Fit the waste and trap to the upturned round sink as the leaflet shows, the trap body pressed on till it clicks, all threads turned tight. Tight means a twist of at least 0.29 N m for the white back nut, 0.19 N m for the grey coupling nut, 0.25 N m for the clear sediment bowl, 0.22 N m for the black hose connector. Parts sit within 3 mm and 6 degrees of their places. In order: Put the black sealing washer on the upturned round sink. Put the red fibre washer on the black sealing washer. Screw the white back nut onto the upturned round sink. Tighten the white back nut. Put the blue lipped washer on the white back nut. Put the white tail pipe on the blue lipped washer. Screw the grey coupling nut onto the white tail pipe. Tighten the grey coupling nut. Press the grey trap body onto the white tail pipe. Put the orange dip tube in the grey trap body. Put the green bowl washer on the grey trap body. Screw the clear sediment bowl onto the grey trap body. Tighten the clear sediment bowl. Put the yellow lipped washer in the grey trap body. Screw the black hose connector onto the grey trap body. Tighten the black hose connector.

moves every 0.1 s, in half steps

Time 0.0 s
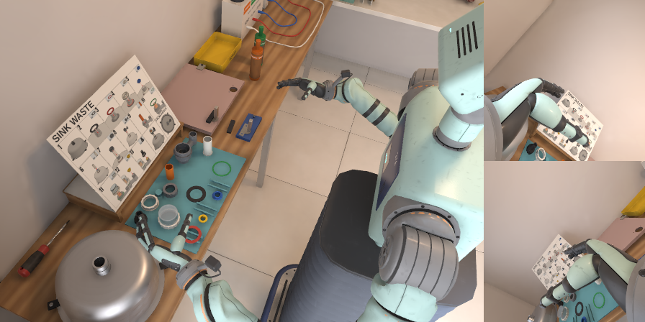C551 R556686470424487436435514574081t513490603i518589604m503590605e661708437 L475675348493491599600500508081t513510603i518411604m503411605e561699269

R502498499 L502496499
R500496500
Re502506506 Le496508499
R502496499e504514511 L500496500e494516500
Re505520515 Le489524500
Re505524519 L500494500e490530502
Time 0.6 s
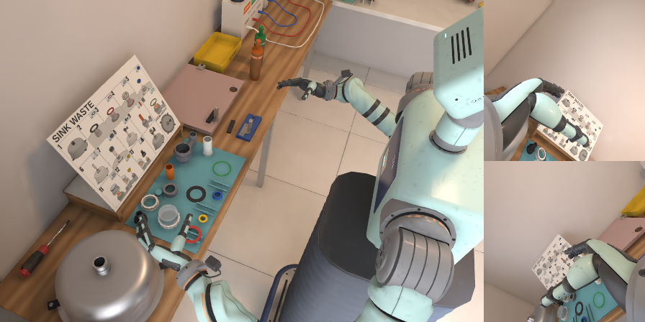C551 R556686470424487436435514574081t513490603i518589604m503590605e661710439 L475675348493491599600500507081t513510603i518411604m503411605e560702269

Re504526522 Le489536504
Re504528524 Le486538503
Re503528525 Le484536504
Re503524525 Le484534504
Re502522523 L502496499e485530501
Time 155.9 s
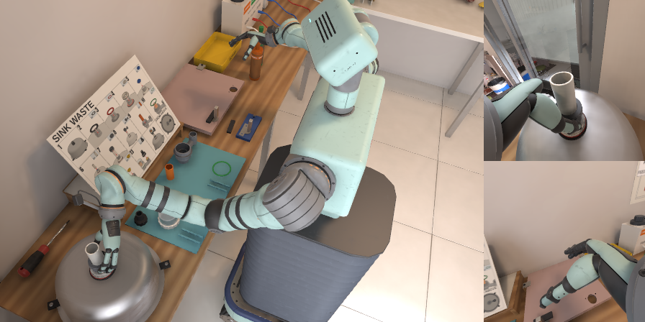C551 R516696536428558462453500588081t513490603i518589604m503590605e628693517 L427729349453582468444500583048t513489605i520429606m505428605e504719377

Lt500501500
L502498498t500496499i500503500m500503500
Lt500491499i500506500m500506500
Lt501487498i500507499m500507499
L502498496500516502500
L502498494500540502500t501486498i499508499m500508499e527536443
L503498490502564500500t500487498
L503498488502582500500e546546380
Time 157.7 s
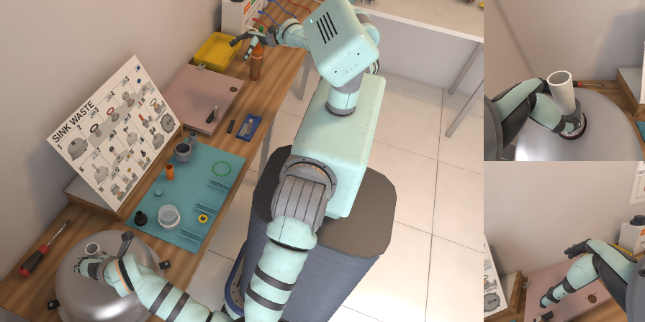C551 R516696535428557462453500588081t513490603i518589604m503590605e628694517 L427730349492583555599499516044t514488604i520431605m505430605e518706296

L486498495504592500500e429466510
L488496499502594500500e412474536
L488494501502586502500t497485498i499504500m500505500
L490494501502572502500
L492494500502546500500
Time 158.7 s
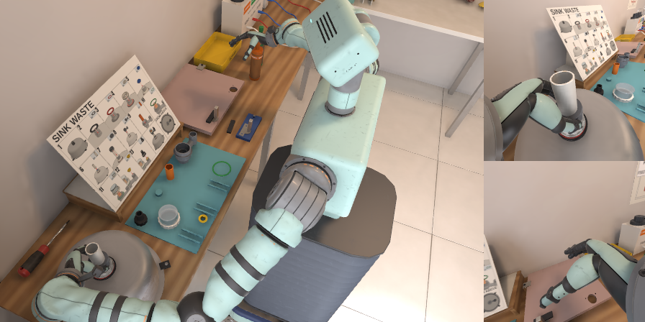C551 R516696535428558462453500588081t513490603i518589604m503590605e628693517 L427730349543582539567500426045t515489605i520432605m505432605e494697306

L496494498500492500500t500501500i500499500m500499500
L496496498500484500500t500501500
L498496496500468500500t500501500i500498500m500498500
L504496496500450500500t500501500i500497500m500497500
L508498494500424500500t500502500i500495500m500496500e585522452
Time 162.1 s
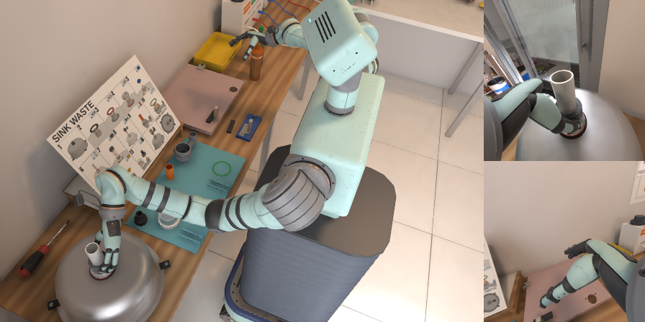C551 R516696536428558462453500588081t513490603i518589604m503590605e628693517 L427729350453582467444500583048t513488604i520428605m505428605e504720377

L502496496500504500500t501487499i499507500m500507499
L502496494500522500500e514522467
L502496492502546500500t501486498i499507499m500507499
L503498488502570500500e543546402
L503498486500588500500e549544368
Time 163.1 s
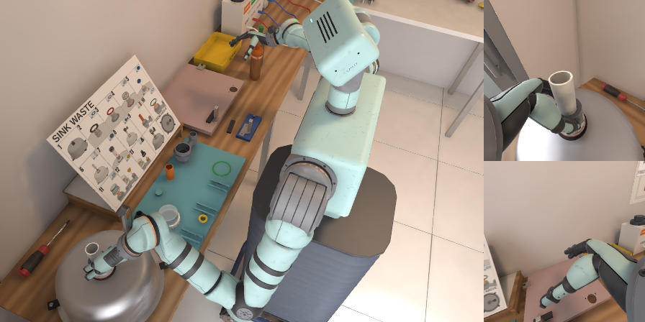C551 R516696536428557462453500588081t513490603i518589604m503590605e628693517 L427729349454582534559500581045t512488605i519431605m505431605e522727324

L492498492502596500500
L492500494502596500500
L490498495502596500500e477410411
L488498497502596500500e459424446
L488498497502594500500e441446485
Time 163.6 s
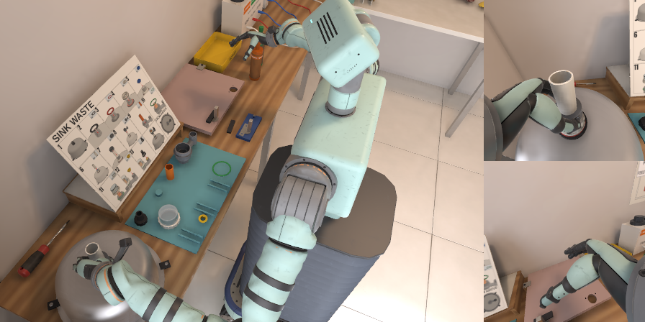C551 R516696535428557462453500588081t513490603i518589604m503590605e628693517 L427730348505583556600498493045t513488605i520431605m505430605e518706296

L488498499502594500500e423466516
L488496503504594500500e408474539
L490494503504582502500
L492494504502566502500
L494494504500538502500t498484497i500504500m500504500
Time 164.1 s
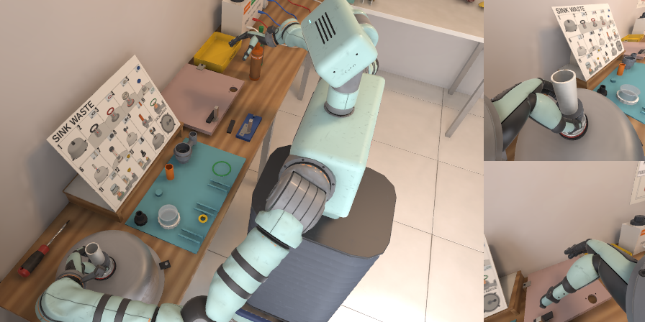C551 R516696535428558462453500588081t513490603i518589604m503590605e628694517 L427730348542582540569500428045t515490605i520432605m505432605e496698304

hold
L500494500500502500500
L498494500
hold
Lt498488499m500503500
Lt499496500i500501500m500501500
L498496502500498500500t500501500i500499500m500499500
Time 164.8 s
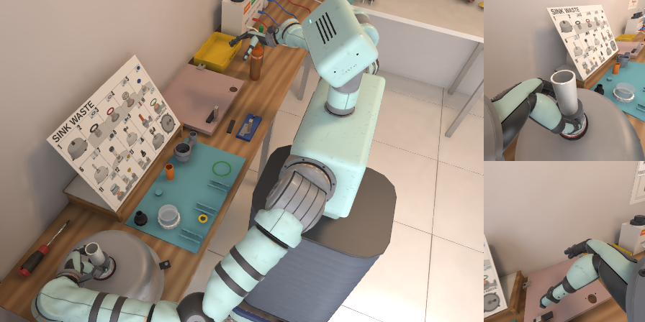C551 R516696535428558462453500588081t513490603i518589604m503590605e628694517 L427730348543582539568500426046t513490605i520431605m505431605e494697306

L498496500500492500500i500498500m500498500
L500496498500484500500t500501500i500497500m500497500
L502496498500468500500t500501500i500497500m500497500
L506496496500450500500t500504500i500495500m500496500
L508498496500424500500t500503500i500497500e582522454
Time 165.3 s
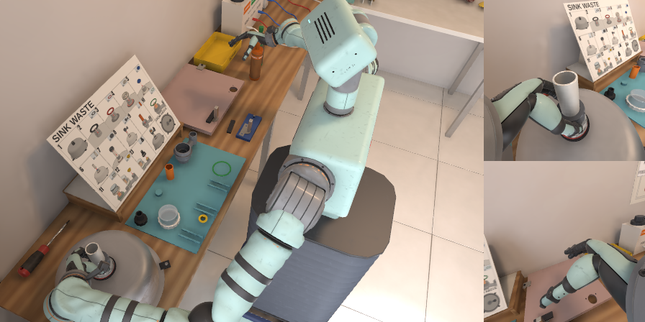C551 R515696535428558462453500588081t513490603i518589604m503590605e628693517 L426730348532582547584499445054t513494605i520428605m505428605e502699300

L510500497500402500500t500502500e594520455
L514498499500396502500e586524470
L514496503500394502500e566548507
L512496507500392502500t500499500e541580552
L506496504500390504500e517598595
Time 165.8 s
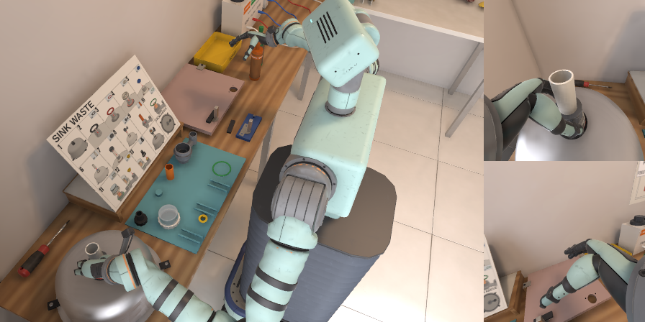C551 R516696535428558462453500588081t513490603i518589604m503590605e628693517 L428730348485582555596498529058t513496605i520426605m505426605e522711299

L504496504498390502500
L504496506498390500500
L504496508498390500500
L503498512496390500500
L503498512496390498500e450498690
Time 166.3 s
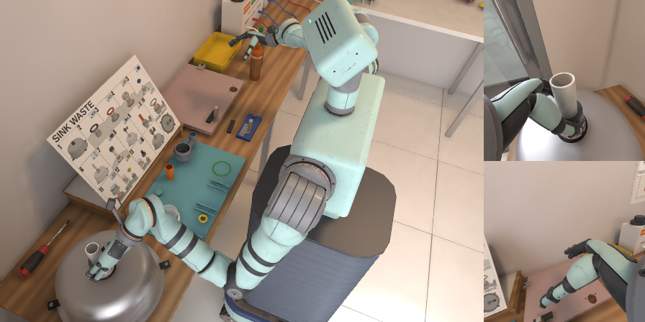C551 R516696535428558462453500588081t513490603i518589604m503590605e628693517 L427729348443581509514498599057t513495605i520426605m505426605e516730343

L501498512498392498500
L501498512496408498500
L501498512496432496500e458446614
L502498508498462498500e476462571
L502498504498488498500
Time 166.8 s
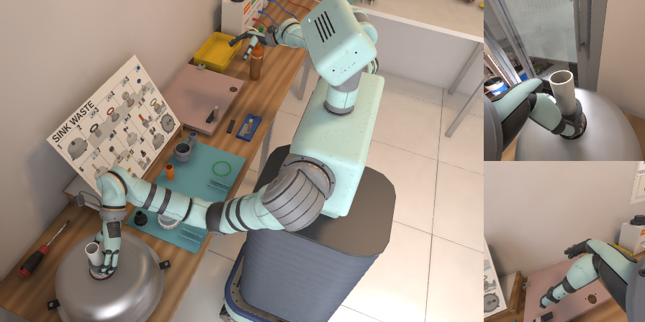C551 R516696536428558462453500588081t513490603i518589604m503590605e628693517 L427730349452582469444499583057t513495605i520426605m505426605e504720376

hold
hold
Lt500497500i500504500m500503500
Lt500495500i500506500m500505500
hold
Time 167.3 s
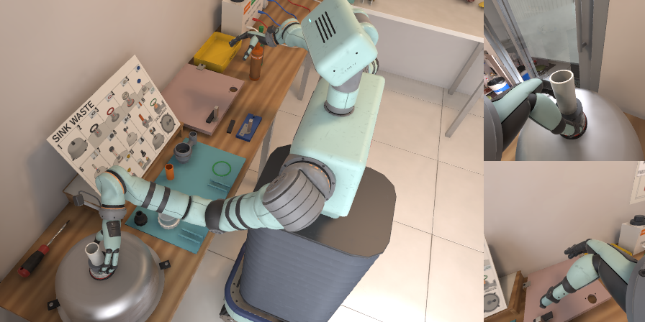C551 R516696536428558462453500588081t513490603i518589604m503590605e628693517 L427730349453582468444500583053t513493605i520428605m505428605e504720377

Lt500496500i500501500m500505500
Lt500496500m501500500
Lt500496500
Lt500496500m500499500
Li500503500m500504499
Lt500493499i500506500m500507499
Lt500488499i499509500m500509499
L502496498500504500500
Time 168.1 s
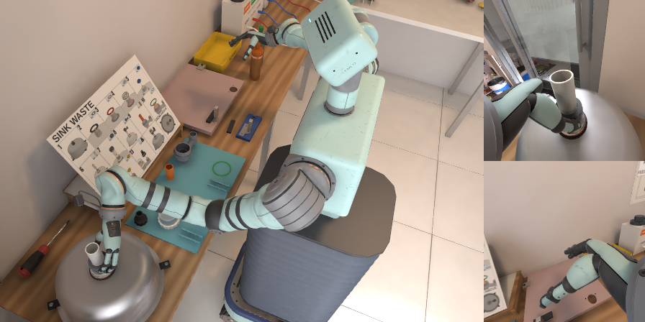C551 R516696536428558462453500588081t513490603i518589604m503590605e628693517 L427730349453582468444500583045t513488605i520430605m506430605e504720377

L502496496500522500500t500487498i499508500m500509499e516522467
L502498492500546500500
L503498490502570500500e543546402
L501498488502586500500t501487498e549542370
L501498488500594500500e548528354
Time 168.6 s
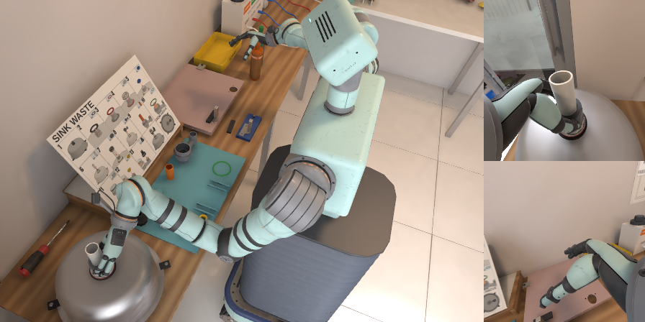C551 R516696536428557462453500588081t513490603i518589604m503590605e628693517 L427729349444582490482500598045t512488604i520431606m505430605e513729356

L499500488500596500500e546512354
L497498490502596500500e540490348
L497498490502596500500e530464339
L494498492502598500500
L492498492502598500500
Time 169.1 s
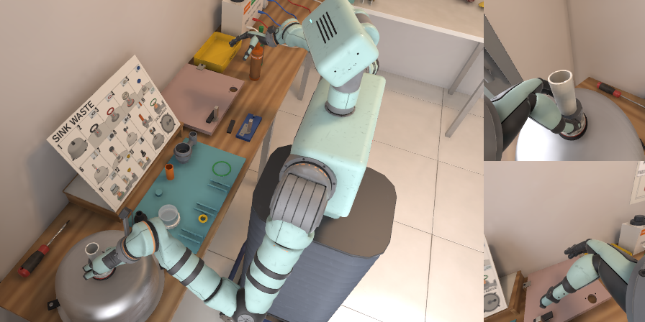C551 R516696535428557462453500588081t513490603i518589604m503590605e628693517 L427730349462583541573500568044t513488604i520432606m505431605e522723315

L492500494504596500500
L492498496504594498500e476412413
L490498495502594500500e457424448
L488498497502594500500e441448485
L488496497502594500500e421468518
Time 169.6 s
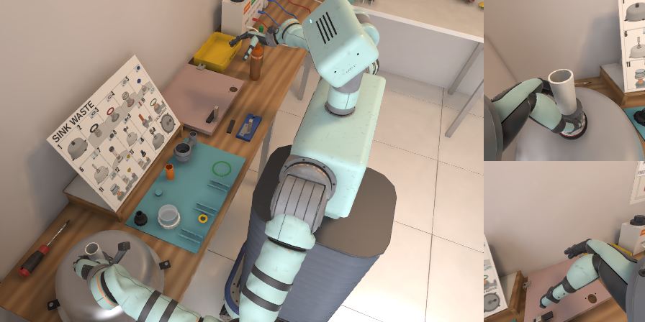C551 R516696535428558462453500588081t513490603i518589604m503590605e628694517 L427730348505583556600499493044t514488604i520432606m506431605e514703295

L488494501504592500500e410474541
L490494501504582502500e409474549
L492494502502566502500
L494494502500538500500t498485498i500505499m499505499
hold
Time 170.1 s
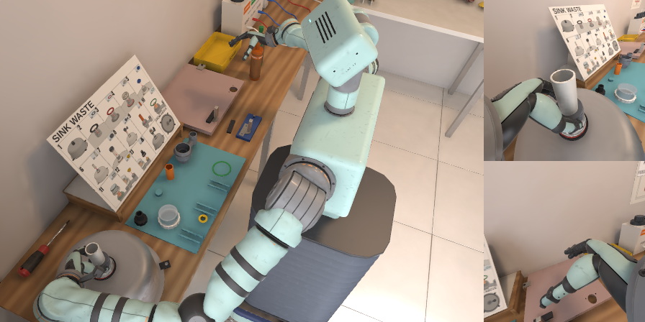C551 R516696535428558462453500588081t513490603i518589604m503590605e628693517 L427730348543582539568500427044t515490605i520433606m505432605e494697306

L498492498
hold
Lt498488499i500503500m500504500
Lt499496500i500501500m500501500
L496494498500496502500t500501500i500499500m500499500
L498496498500492500500t500501500i500499500
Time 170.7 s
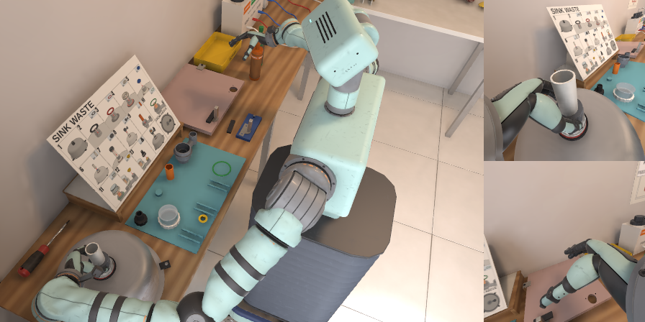C551 R516696535428558462453500588081t513490603i518589604m503590605e628693517 L426730348542582539568500427047t515491605i520432605m505431605e494697306

L500496498500484500500t500501500i500498500m500498500
L500496498500468500500t500502500i500497500m500497500
L504496496500450500500t500504500i500495500m500495500
L508498494500424500500t499504500e583522452
L512498495500402500500t498502500e595520451
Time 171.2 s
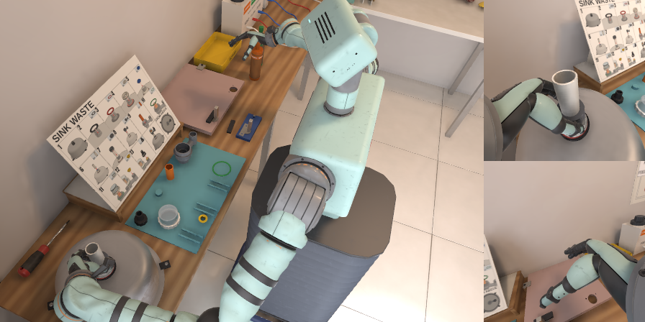C551 R515696535428558462453500588081t513490603i518589604m503590605e628693517 L426730348524582552592498460056t514496605i520427605m505427605e507700297

L514498499500394502500m501499500e586522468
L514496505500394502500t499499500e564548507
L510496507500394502500e541582554
L506496504500390502500e519598595
L504496504498388504500
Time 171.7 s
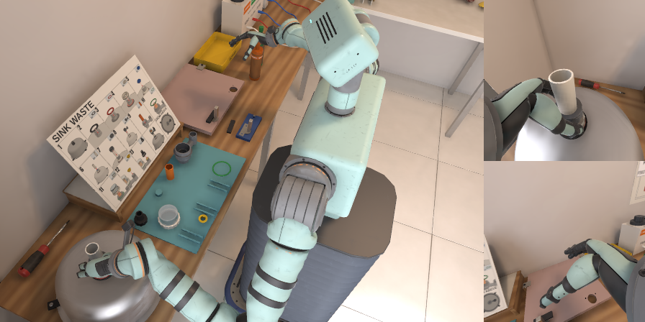C551 R516696535428558462453500588081t513490603i518589604m503590605e628693517 L428730348469582548583498556057t513496605i520426605m506426605e522716304

L504496506498388502500
L504496508498390500500
L503498510498390498500
L501498512496390498500e448498688
L501498512496392498500
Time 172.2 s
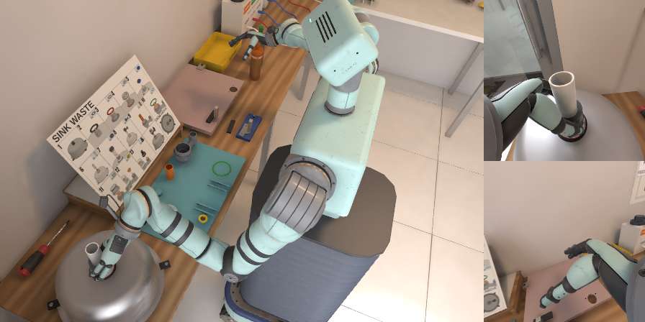C551 R516696536428558462453500588081t513490603i518589604m503590605e628693517 L427730348442582498493498600057t513496605i520426605m506426605e513729352

L501496512496410498500
L501498510496432498500e456446614
L502498506498462498500e474462571
hold
L502498502498498498500
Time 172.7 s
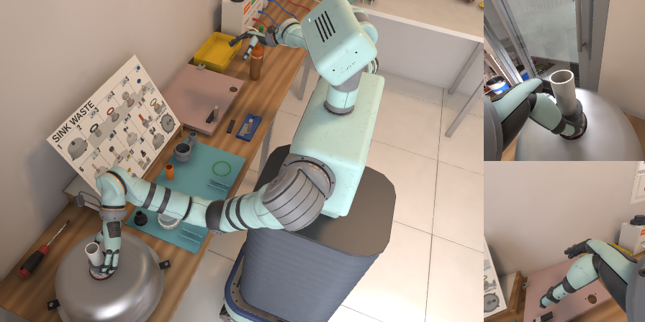C551 R516696536428558462453500588081t513490603i518589604m503590605e628693517 L427730349452582468444499583057t513496605i520426605m506426605e504720377

L500498500
hold
Lt500499500i500503500m500503500
Lt500497500i500505500m500505500
hold
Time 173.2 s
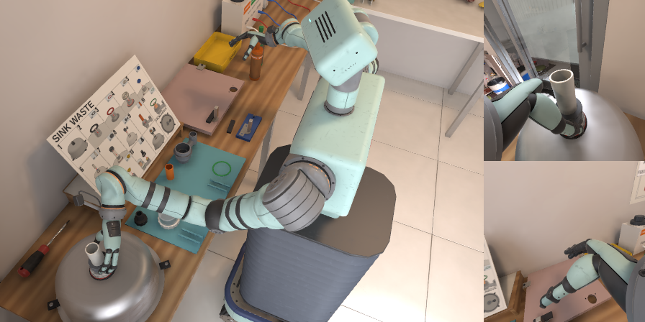C551 R516696536428558462453500588081t513490603i518589604m503590605e628693517 L427730349453582467444501583054t513495605i520428605m506428605e504720377

Lt500496500i499500500m499500500
Lt500497500m500499500
Lt500496500i500499500
hold
Lt500496500
Lt500496500
hold
Lt500498500i500502500m500502500
Lt500493499i499504500m500504499
Lt500488498i499507500m500507499
Lt500487498
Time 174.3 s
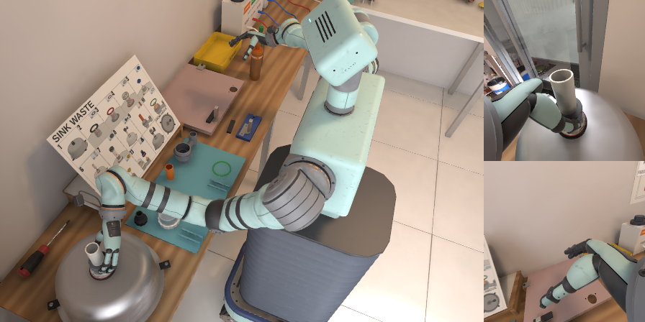C551 R516696536428558462453500588081t513490603i518589604m503590605e628693517 L427730350453582468444501583046t513487605i520429605m506429605e504720377

L502498496502504500500t501486498i500508500m500507499
L502498494502522500500m500507499e514522467
L502498492500546500500
L503498488500570500500e543548400
L501498486502588500500e549544368
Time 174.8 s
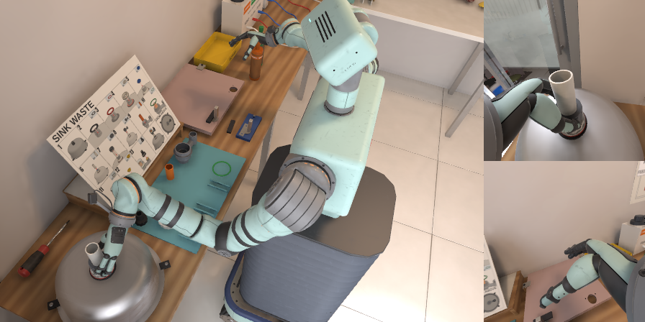C551 R516696536428557462453500588081t513490603i518589604m503590605e628693517 L427730349445582485473500596045t513488605i520430606m505430605e510727364

L499500486502594500500e550528354
L499500488500596500500e546510354
L497500490500598500500e540488346
L495498490502598500500e530464337
L495498490502596500500e522440341
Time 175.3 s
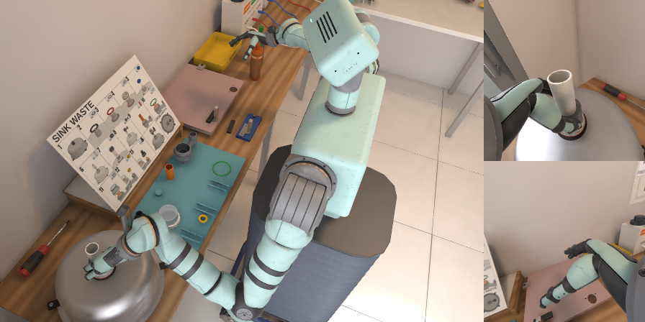C551 R516696535428557462453500588081t513490603i518589604m503590605e628693517 L427730349455583534559500580045t514489605i520432606m505431605e522727323

L494500492502596500500
L492498492502596500500
L492498492502596500500e477410409
L490498493502596500500t498486498i499504499e459424446
L488498493502594500500e441446485
